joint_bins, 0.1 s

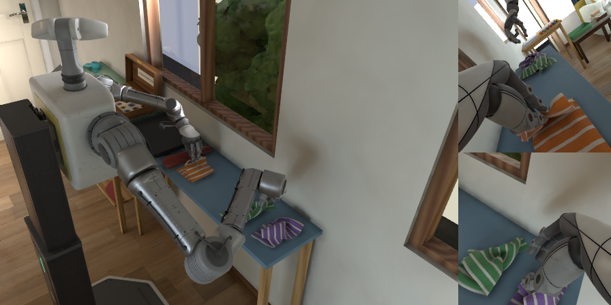R joints 6 57 -15 119 62 -58 25, 546 -336 153, -9 33 -94, 96 26 0, 31, tips 15 27 134, 25 75 136, 7 74 135, -11 43 71. L joints 38 53 -56 101 109 -43 -63, 552 133 80, 2 -33 -94, -3 94 -33, 0, tips 17 -39 135, 26 -54 136, 6 -54 136, -11 -47 60. Torso joints 812. Base. Camera -283 -1148 1137, 52 65 -56, 79 -61 3

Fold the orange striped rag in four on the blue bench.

128 128 128 128 128 128 128 75 128 128 128 128 128 128 128 128 128 128 128 128 124 127 133 122 134 123 116 0 128 128 128 128 128 128 128 128 128 128 128 128 128 128 128 128
